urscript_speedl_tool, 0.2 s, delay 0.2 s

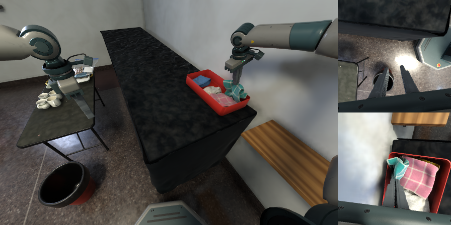R 385 381 613, 32 93 16, -84 36 -41, 3. L -332 360 350, 0 100 0, 65 0 -76, 35. Base. Head -6 46. Camera 522, 0 72 69, 100 0 0

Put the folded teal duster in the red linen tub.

speedl(in_tool([0.000, 0.068, 0.020, -0.05, 0.00, -0.01]), a=5) # right
rq_move(255) # right
speedl(in_tool([0.000, 0.000, 0.000, 0.00, 0.00, 0.00]), a=5) # left
rq_move(186) # left
set_base([0.000, 0.000, 0.00])
set_head([0.00, 0.00])
